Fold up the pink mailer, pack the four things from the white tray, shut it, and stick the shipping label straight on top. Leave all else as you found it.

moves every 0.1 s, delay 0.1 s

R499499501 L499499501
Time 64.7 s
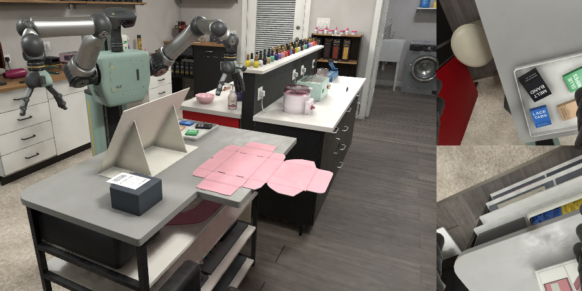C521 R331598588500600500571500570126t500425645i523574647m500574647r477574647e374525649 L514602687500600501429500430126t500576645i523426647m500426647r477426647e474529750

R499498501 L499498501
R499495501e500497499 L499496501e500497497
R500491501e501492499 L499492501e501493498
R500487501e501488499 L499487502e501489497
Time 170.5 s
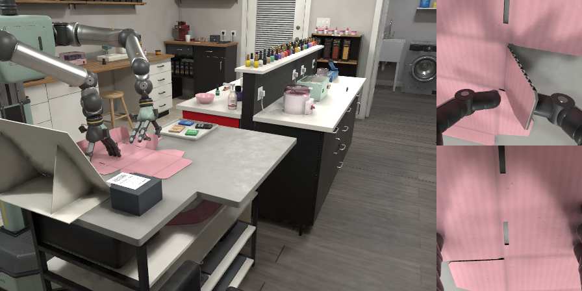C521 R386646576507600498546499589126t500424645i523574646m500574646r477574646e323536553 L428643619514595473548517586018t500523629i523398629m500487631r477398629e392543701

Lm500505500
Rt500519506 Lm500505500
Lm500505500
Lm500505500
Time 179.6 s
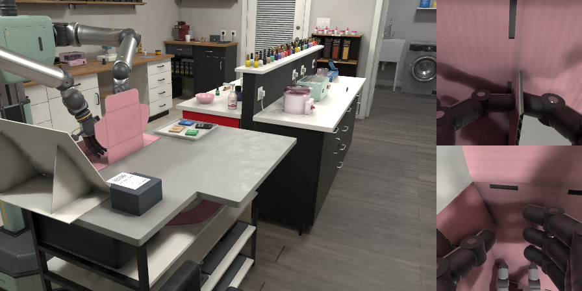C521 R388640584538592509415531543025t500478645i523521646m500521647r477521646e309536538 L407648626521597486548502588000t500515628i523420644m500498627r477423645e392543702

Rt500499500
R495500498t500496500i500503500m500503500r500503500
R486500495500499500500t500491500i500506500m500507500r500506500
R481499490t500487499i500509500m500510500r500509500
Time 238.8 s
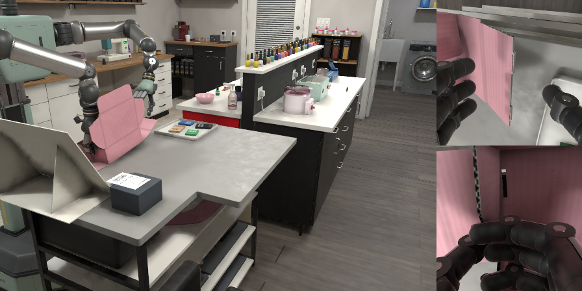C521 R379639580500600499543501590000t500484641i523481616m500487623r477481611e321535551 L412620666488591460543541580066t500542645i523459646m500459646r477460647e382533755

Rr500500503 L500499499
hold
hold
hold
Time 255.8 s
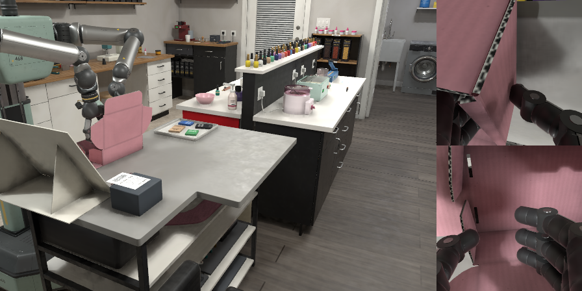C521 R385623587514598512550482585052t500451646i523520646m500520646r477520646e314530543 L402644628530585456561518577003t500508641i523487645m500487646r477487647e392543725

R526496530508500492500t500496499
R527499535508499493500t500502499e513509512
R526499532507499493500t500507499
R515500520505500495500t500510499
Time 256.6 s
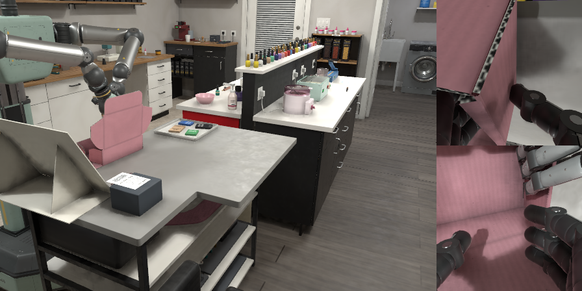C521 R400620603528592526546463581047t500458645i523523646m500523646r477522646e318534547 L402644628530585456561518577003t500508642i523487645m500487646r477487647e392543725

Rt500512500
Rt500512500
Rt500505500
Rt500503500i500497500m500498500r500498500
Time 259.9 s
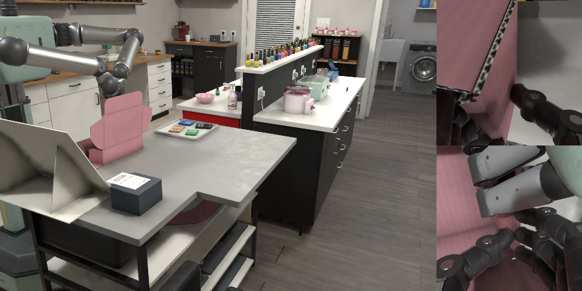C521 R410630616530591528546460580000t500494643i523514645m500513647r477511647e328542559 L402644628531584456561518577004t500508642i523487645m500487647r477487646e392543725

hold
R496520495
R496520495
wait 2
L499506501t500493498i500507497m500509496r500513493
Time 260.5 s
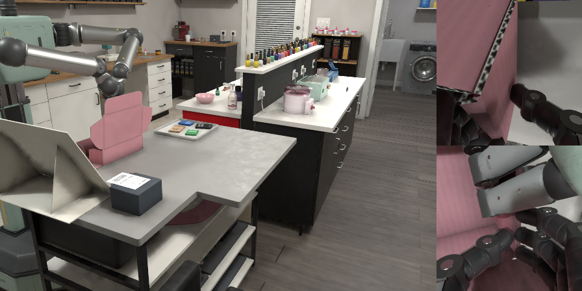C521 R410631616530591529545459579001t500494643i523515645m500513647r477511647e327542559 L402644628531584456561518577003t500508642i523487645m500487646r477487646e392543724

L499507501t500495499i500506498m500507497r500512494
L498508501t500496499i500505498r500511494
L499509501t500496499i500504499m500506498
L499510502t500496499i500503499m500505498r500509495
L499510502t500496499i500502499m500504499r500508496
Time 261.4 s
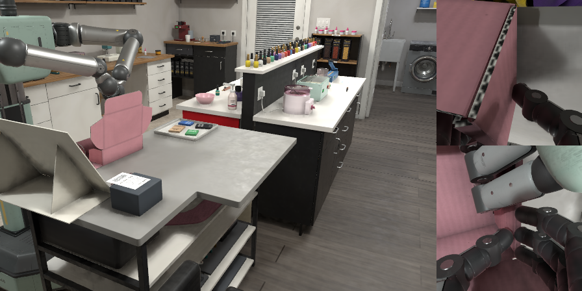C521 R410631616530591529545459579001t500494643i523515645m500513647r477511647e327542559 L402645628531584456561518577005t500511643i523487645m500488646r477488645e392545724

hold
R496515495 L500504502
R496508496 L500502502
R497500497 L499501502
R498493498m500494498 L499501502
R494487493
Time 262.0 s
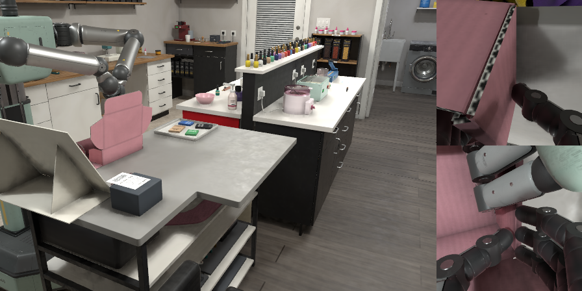C521 R410630616528592527546462580000t500494643i523515647m500512647r477508646e328541560 L402645628530585456561518577006t500510643i523486645m500487646r477488645e392545725

R487483485500500499500t500501500i500497499m500495498
R482484479502500499500t500502500i500498500r500498500e483490475 Lt500495498i500503499m500504499
R481485475502500499500t500503499i500498499m500496499r500498500
R486490482501499499500t500499502i500498501m500497500r500499501 Lr500506498
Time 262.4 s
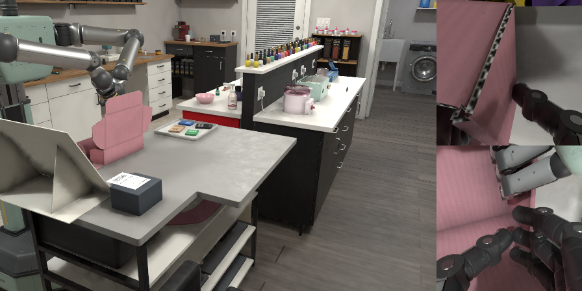C521 R403622607530591528546460579000t500495643i523511646m500509647r477505646e321537550 L402645628531585456561518577006t500511644i523487645m500488646r477488645e392544725

R493495492t500499502i500497501m500495500r500499501 Lt500494498
Ri500497501
Ri500495500
Rt500502500i500499500m500497499
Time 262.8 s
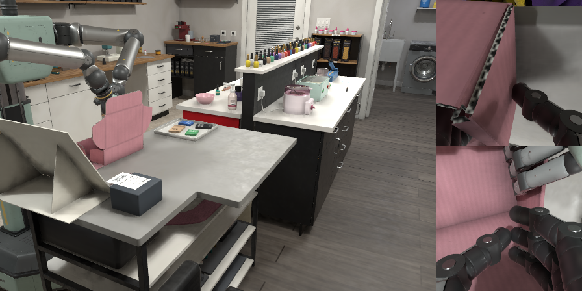C521 R402622606530591529545460580000t500493645i523508647m500508648r477505647e319536548 L402645628530585456561518577005t500511644i523487645m500488646r477488645e392544725

Rt500510495i500495498m500492497r500495498 Lt500497499i500501499m500502499r500503499
Rt500518490i500492496m500488495r500490496 Lt500501500i500499500m500500499r500501500
Rt500521488i500490495m500486494r500489495 Lm500499500r500499500
Rm500485493 Lt500501500i500499500m500499500
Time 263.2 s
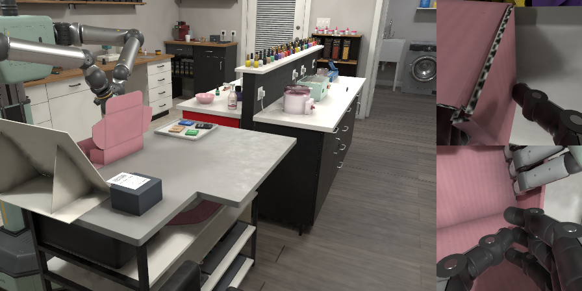C521 R402622606530591529545460580000t500499643i523500643m500510648r477495643e319536548 L402645628530585456561518577008t500512644i523486645m500486646r477487646e392544725

Rt500514492i500497499m500485494r500497499 Lt500501500i500499500m500499500r500499500
Rt500510494i500501501m500486494r500502501 Lt500502500i500498500m500498500r500498500
Rt500508496m500486495 Lt500504500i500496501m500497500r500497500
Rt500507496i500502501r500503501 Lt500503500
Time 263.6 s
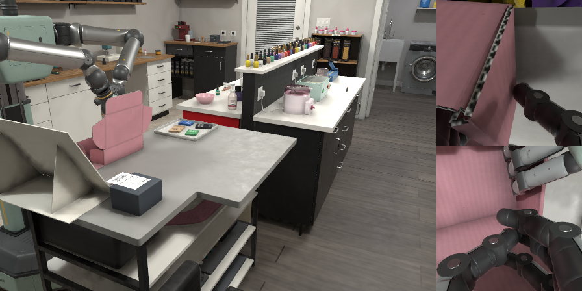C521 R402622606530591529545460580000t500500643i523499643m500511649r477495643e319536548 L402646628530585456561518577011t500514644i523484645m500484646r477485646e392544725

Rt500508496 Li500496501
Rt500507496i500502501m500487495r500502501 L499500500r500500499
Rt500508496i500501501m500486495 Lr500501500
Li500498500
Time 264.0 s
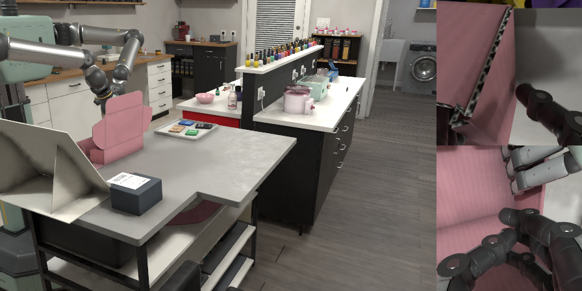C521 R402622606530591529545460580000t500499643i523501644m500511649r477498644e319536548 L402646628530585456561518577015t500515644i523481645m500483646r477484645e392544725

Rt500508496m500487495
Rt500506496i500501500m500488495r500501500 Li500499500
Rt500505497 Lm500501500
Rt500506496 Li500501500
Rt500511494i500498499m500486494r500498499
Rt500513493i500496499m500485494r500497499 Li500502500
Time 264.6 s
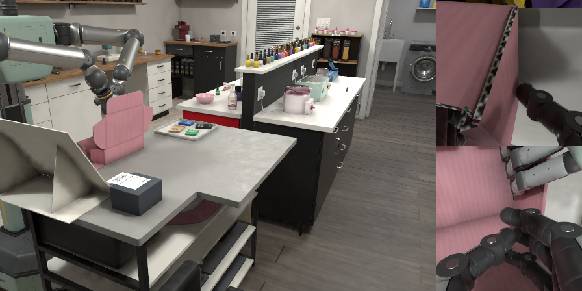C521 R402622606530591529545460580000t500498643i523501644m500510648r477498644e319536548 L402646628530585456561518577016t500516644i523480645m500482647r477484646e392544725

Rt500514492
Rt500511494i500499500r500499500 Li500503500
Rt500506497i500502501m500488495r500502501
Rt500504497i500504501r500503501 Lm500502500
Rr500503501 Lm500502499
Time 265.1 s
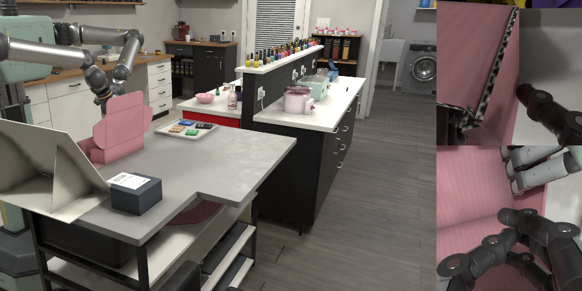C521 R402622606530591529545460580000t500498643i523500644m500510649r477497644e319536548 L402646628530585456561518577016t500516644i523481646m500483647r477484646e392544725

Rt500508496i500501500m500487495r500501500 Li500503499
Rt500514492i500496498m500484493r500496498 Lt500499499i500503499
Rt500516491i500495498m500483493r500495498 Li500503499
Rt500513492i500497498m500484493r500497498
Rt500510494i500500501m500485494r500501500 Li500503500
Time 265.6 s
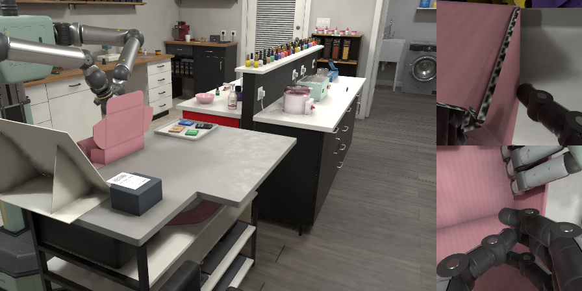C521 R402622606530591529545460580000t500500642i523498643m500510649r477495643e319536548 L402646628530585456561518577015t500516644i523482645m500484646r477485646e392544725

Rt500507496i500502501m500486494r500503501 Lt500498500
Rt500509495i500501501m500485494r500501501
hold
Li500503499m500501500
Rt500509495i500501500r500500501 Lm500500499
Rt500508495m500486494 Lt500498499m500499500
Rt500508496r500501501 Lm500499500
Rt500507496m500486495r500501500 Lm500500501
Rt500508496 Lt500498499i500504499
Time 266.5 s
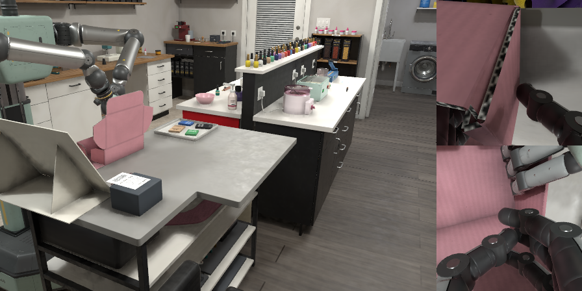C521 R402622606530591529545460580000t500499643i523500643m500510649r477497644e319536548 L402646628530585456561518577015t500516644i523482645m500483647r477485646e392544725

Lt500501501i500499501r500500501
Lt500502501i500498501m500504500r500503501
Rt500508496 Li500497501m500505500
Lm500502500r500505500
Rt500507496m500487495 Lt500499500i500498501r500501500
Ri500501501 Lt500495499i500500501m500503499r500502499
Lt500491497i500503500m500505498r500504498
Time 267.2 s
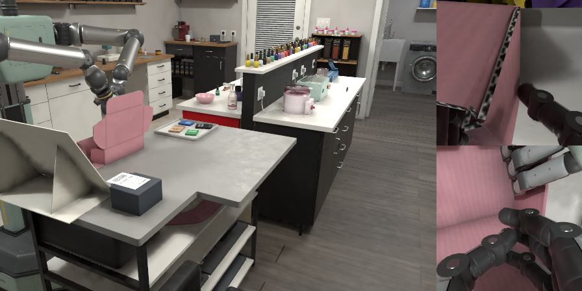C521 R402622606530591529545460580000t500499643i523500644m500510649r477497644e319536548 L402646628530585456561518577013t500516645i523481646m500485647r477487647e392544725

Lt500490496i500504499m500506497r500505497
Rr500501500 Lr500505498
Rt500506497 Li500506499m500505499r500505499
Lt500491497m500503500
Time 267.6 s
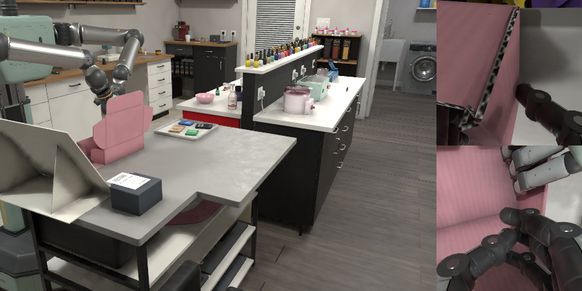C521 R402622606530591529545460580000t500499643i523501644m500510649r477498644e319536548 L402646628530585456561518577008t500514644i523481646m500488646r477489646e392544725

Rt500507496 Lt500488495i500508498m500504499r500505499
Li500509498
Lt500487494m500504498r500505498
Rt500508496r500499500 Lt500488495m500504499
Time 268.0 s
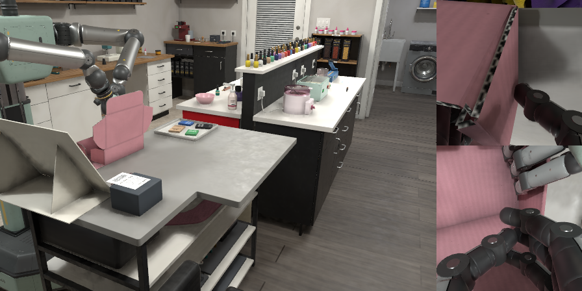C521 R402622606530591529545460580000t500499643i523501644m500510649r477498644e319536548 L402646629530585456561518577005t500512644i523484645m500489646r477490646e392544725

Lr500505498
hold
Rt500507496r500501500
Rt500506497m500488495
hold
Rt500507496m500487495r500499500
Rr500499500
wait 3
Rr500501500
hold
hold
Rt500508496r500499500
hold
Rr500499500
Rt500507497r500501500
Rt500506497m500488495
Rt500505497i500501500
Lt500488495i500507498r500506498
Rt500507496
Rt500510494i500498499m500486494r500498499
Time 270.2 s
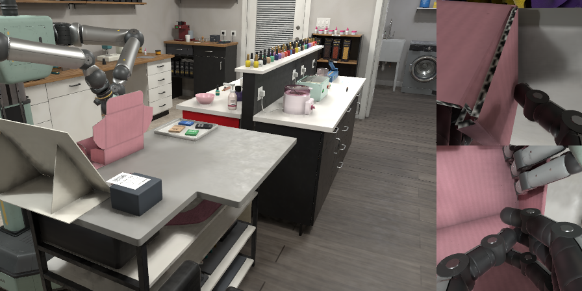C521 R402622606530591529545460580000t500498643i523501644m500510649r477499644e319536548 L402646629530585456561518577005t500512644i523485645m500489646r477490646e392544725

Rt500511494i500497499m500485494r500497499
Rt500511494
hold
R501500502t500506497i500502501m500487495r500502501
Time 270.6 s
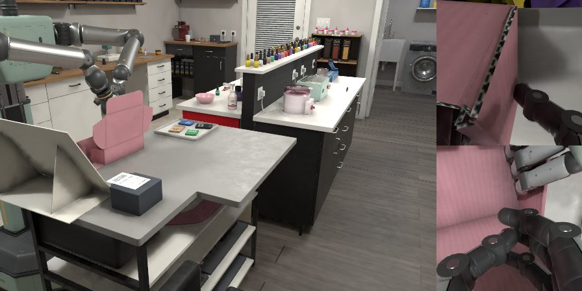C521 R402622606530591529545460580000t500500642i523499643m500510649r477496643e319536548 L402646629530585456561518577005t500512644i523487644m500489646r477490646e392544725

R507502511499500501500t500505497m500488495
R513505521498499501500t500506497m500487495
R515507524498499501500t500507496i500501500r500501500 Lt500488495i500502500m500505499r500507498
R513508521t500509495i500499499m500486494r500499499
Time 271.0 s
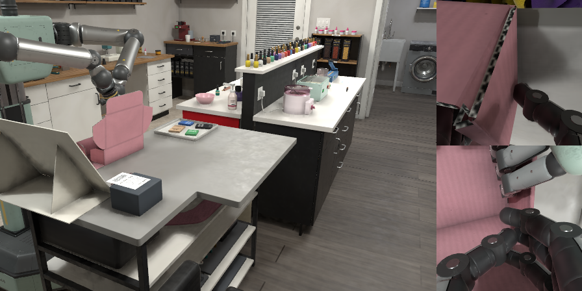C521 R408624614528592527545462581000t500499643i523501644m500510649r477498644e326537556 L402646629530585456561518577005t500511644i523487644m500489646r477490646e392544725

R508510514499500500500
R503512508t500510494i500498499 Lt500488495i500504500m500507498r500509497
R500511502t500511494m500485494r500498500
R499509499
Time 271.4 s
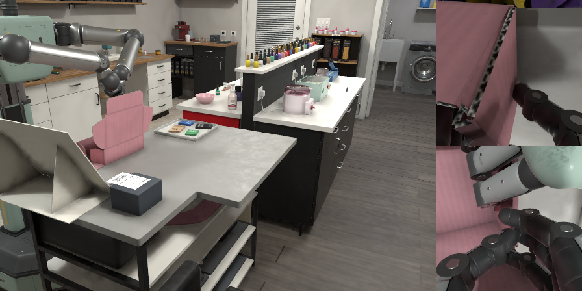C521 R410629617528592527545463581000t500500642i523499643m500511649r477497643e329540561 L402645628530585456561518577005t500512644i523488645m500489647r477490647e392544725

R498507498
R497509497t500512493i500499499m500483493r500497499 Lt500486494
R496511497t500508496i500501500m500485494r500500501
R496511496t500504498i500503501m500486495r500502501
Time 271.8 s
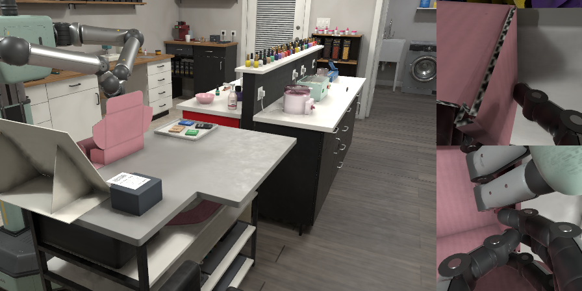C521 R410630617529592527545462581000t500502641i523499643m500513649r477495643e328542561 L402645629530585456561518577005t500512644i523488645m500489647r477490647e392544725

Rt500499500i500505502m500488496r500505502e502502503
Rt500499501i500505503m500488497r500505502
Rt500499501i500503502
hold
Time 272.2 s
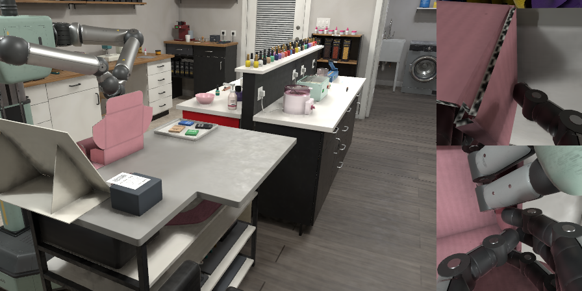C521 R410630617529592528544461581000t500500643i523502645m500514649r477499645e328541560 L402645629530585456561518577005t500511644i523488645m500489647r477490647e392544725

hold
hold
hold
hold
hold
hold
hold
hold
hold
hold
hold
hold
hold
hold
hold
hold
hold
hold
hold
Li500503499m500507497r500510496
hold
hold
hold
hold
hold
hold
hold
hold
hold
hold
hold
hold
hold
hold
hold
hold
hold
hold
hold
hold
hold
hold
hold
Li500502500
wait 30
Li500501500r500511495
hold
R497508497498500502500
R498502498497500504500t500497500i500503501m500490497r500503500
R499495499496501506500t500492501i500506501m500494497r500507501
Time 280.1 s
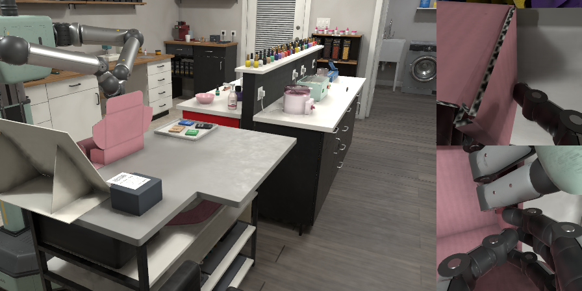C521 R410630617526593526546464581000t500499643i523504645m500514649r477501645e329540562 L402645628530585456561518577005t500511644i523487645m500489647r477490647e392544725

R500490500495501507500t500489502i500507501m500496497r500510501
R501487500493501507500
R501490500491500508500
R500495500491500509500
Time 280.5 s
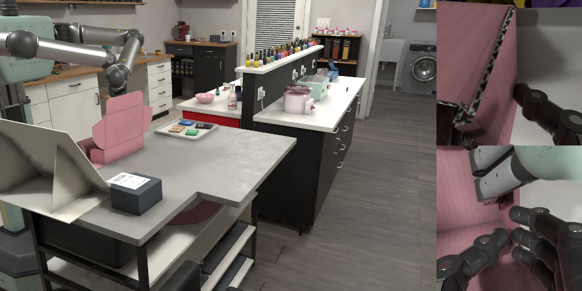C521 R410626617517597518549476584002t500490645i523510646m500510646r477510646e334535572 L402645628530585456561518577005t500511644i523487645m500489647r477490647e392544725

R499498500494501506500t500498500
hold
hold
hold
